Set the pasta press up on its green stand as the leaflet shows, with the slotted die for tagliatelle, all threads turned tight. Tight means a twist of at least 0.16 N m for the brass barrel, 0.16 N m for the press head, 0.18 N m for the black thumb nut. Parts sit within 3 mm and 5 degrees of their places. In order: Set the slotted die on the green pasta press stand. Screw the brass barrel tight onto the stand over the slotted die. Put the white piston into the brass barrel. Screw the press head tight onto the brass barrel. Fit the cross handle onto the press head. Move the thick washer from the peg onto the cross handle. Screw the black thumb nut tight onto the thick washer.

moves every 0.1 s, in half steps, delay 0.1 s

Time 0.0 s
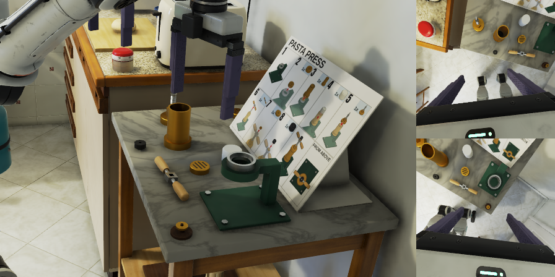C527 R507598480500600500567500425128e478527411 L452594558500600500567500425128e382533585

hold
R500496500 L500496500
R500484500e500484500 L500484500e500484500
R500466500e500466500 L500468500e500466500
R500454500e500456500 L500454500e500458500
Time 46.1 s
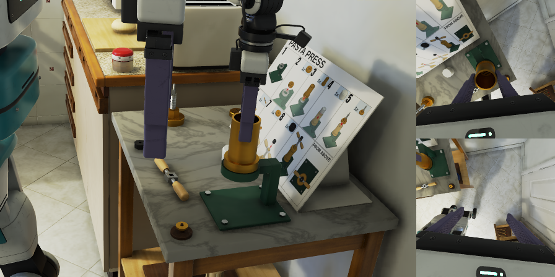C527 R493573401500600500502500400128e426502367 L530617492500600500483500401058e481547549

L498500499500544500500
hold
L500500500500508500500
hold
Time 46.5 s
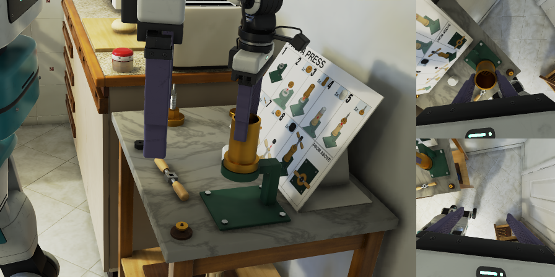C527 R493573401500600500503500400128e426502367 L530617492500600500467500406058e481547549

hold
L500500500500506500518
hold
hold
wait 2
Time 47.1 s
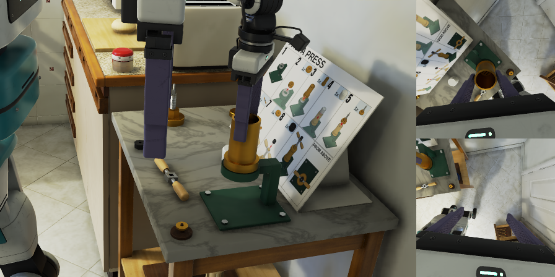C527 R493573401500600500502500400128e426502367 L530618492500600500465500406076e481547549

hold
hold
hold
L500486500
L500470500
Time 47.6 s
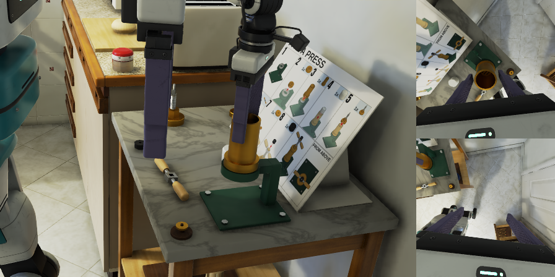C527 R493573401500600500502500400128e426502367 L530617492500600500464500407076e481546549

L499452502500496500500
L500442508500490500496
L504444532500476500500
L507458562499462502500
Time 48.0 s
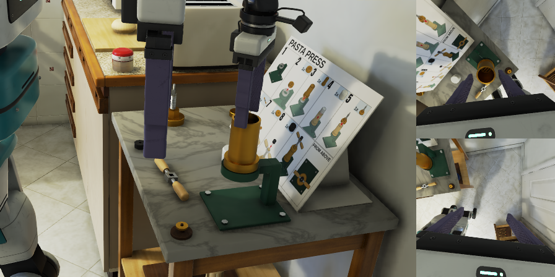C527 R493573401500600500502500400128e426502367 L530606494501600500470500405076e480540552

L508482591499446502500e489482567
L509508610500430500500
L505540607500420500500
L500568595499416502500
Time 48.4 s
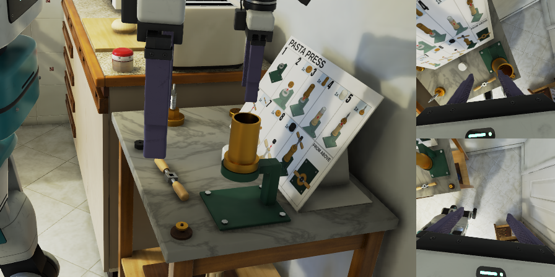C527 R493573401500600500503500400128e426502367 L532604515501600500516500401072e477540569

L495590577499418502500
L492602562502422501500
L492604556502430501500
L492600554500440500500
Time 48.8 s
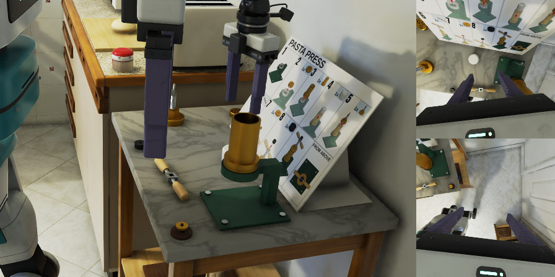C527 R493573401500600500502500400128e426502367 L531625531500600500571500429072e473549579

L495588550500462500500
L498574547500486500500
L501558535501496498500
L500548523
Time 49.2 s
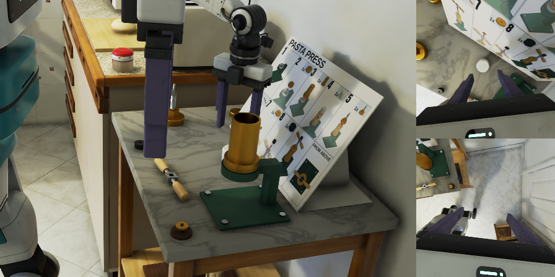C527 R493573401500600500502500400128e426502367 L530645543500600500586500448072e470557584

L501532513
L499520504
L501510498
hold
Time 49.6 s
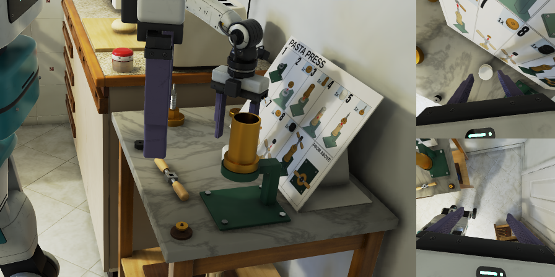C527 R493573401500600500502500400128e426502367 L530650544500600500586500448072e470560584

hold
hold
hold
L500510500
L500522500
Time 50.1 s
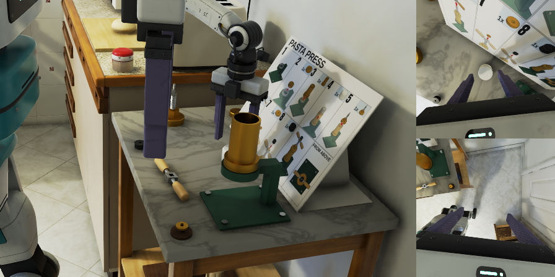C527 R493573401500600500502500400128e426502367 L530652544500600500586500448072e470560583

L500524500
L502518501500500500492
L500512500
hold
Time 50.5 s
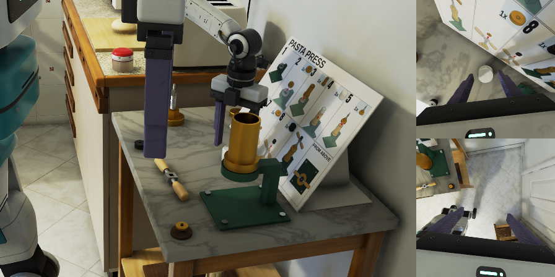C527 R493573401500600500502500400128e426502367 L530655544500600500586500448063e470563582

L500500500500500500492
hold
L500500500500500500492
hold
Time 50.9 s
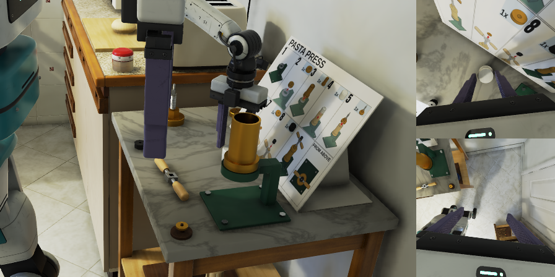C527 R493573401500600500502500400128e426502367 L530655544500600500586500448048e470563582

L500500500500500500492
hold
hold
L501486498
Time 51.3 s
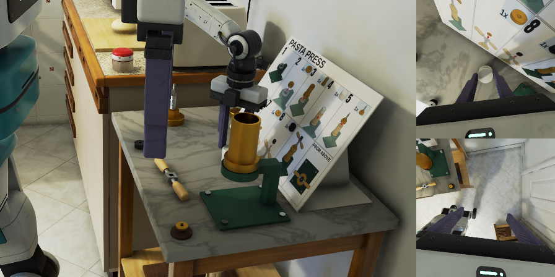C527 R493573401500600500502500400128e426502367 L530655544500600500586500448047e471563582

L502468492e501478502
L507444475e505466495
L509424457
L510406445500498500500
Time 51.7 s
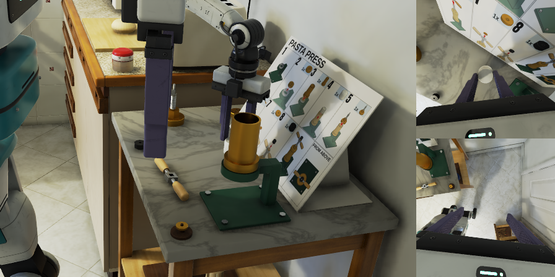C527 R493573401500600500503500400128e426501367 L531644539500600500586500448047e472556581

L510394438500492500500
L505388439500470500500
L503388441499444502500
L499390440499428502500
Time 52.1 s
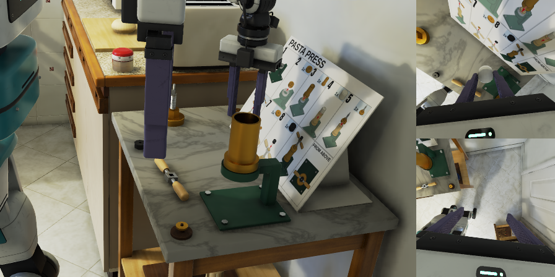C527 R493573401500600500502500400128e426501367 L533616524500600500597500477047e475545574

L496392435500418500500
L492402426500416500500e506442446
L491418415500418500500
L492448411500428500500
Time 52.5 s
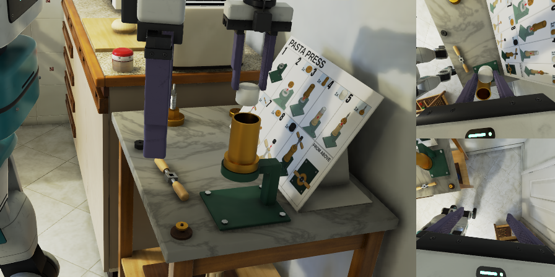C527 R493573401500600500502500400128e426502368 L531598509499600500595501532047e477533561

L493480414501442498500
L495508431501458498500
L498524452498472499500
L500526475498486499500
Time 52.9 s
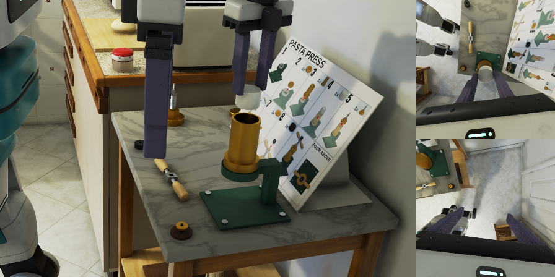C527 R493573401500600500502500400128e426502367 L530598493500600500578500562047e479533548

L502518492
L501510498500500500500
hold
hold
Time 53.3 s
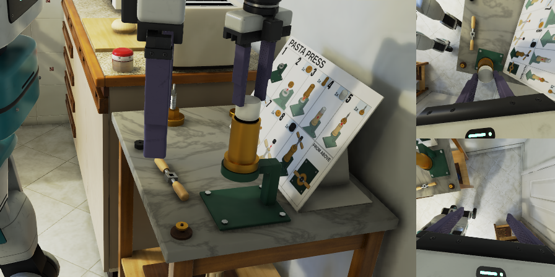C527 R493573401500600500502500400128e426502367 L530600492500600500577500564047e479534547

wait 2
L500504500500492500500
L500506500500482500500
L500506500500474500500
L500506500500468500500
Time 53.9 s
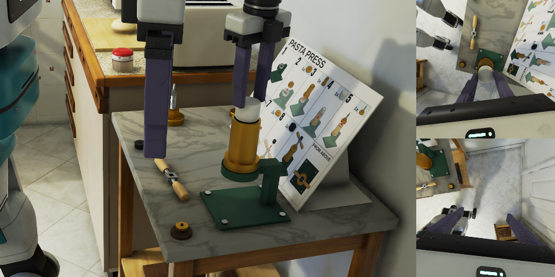C527 R493573401500600500502500400128e426502367 L530601492500600500571500571047e479535547

L500506500500464500500
L500506500500466500500
L500502500500480500500
L500500500
